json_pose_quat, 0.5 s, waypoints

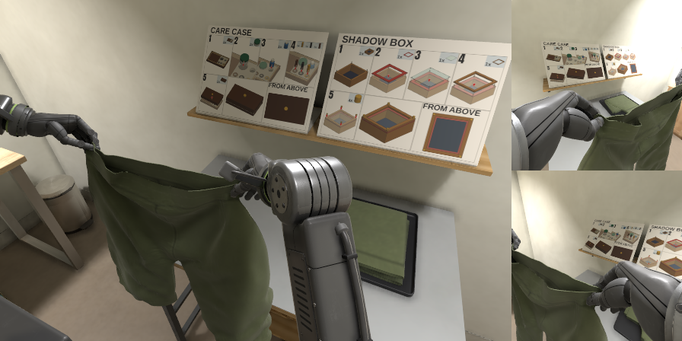R 394 -280 461, -1 62 -79, 96 22 16, 0, tips 14 35 106, 19 45 106, 3 40 107, -10 38 102, -24 40 92. L 392 71 461, -8 -70 -71, -98 19 -7, 0, tips 18 -47 99, 18 -55 106, 4 -47 104, -11 -44 102, -23 -46 92. Base. Camera 71 -469 782, 72 34 -60, 40 -91 -3
{"right": {"position": [0.394, -0.280, 0.461], "rotation": [0.201, -0.569, -0.755, -0.257], "gripper": 0.000, "thumb": [0.014, 0.035, 0.106], "index": [0.019, 0.045, 0.106], "middle": [0.003, 0.040, 0.107], "ring": [-0.010, 0.038, 0.102], "little": [-0.024, 0.040, 0.092]}, "left": {"position": [0.392, 0.071, 0.461], "rotation": [0.271, 0.580, -0.722, 0.265], "gripper": 0.000, "thumb": [0.018, -0.047, 0.099], "index": [0.018, -0.055, 0.106], "middle": [0.004, -0.047, 0.104], "ring": [-0.011, -0.044, 0.102], "little": [-0.023, -0.046, 0.092]}, "base": [0.000, 0.000, 0.000]}

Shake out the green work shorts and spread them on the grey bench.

{"right": {"position": [0.394, -0.290, 0.360], "rotation": [0.185, -0.564, -0.787, -0.169], "thumb": [0.021, 0.083, 0.071], "index": [0.014, 0.015, 0.089], "middle": [0.005, 0.024, 0.096], "ring": [-0.010, 0.039, 0.103], "little": [-0.023, 0.041, 0.092]}, "left": {"position": [0.392, 0.062, 0.360], "rotation": [0.241, 0.582, -0.754, 0.188], "thumb": [0.019, -0.072, 0.078], "index": [0.016, -0.025, 0.092], "middle": [0.004, -0.039, 0.099], "little": [-0.023, -0.047, 0.092]}}
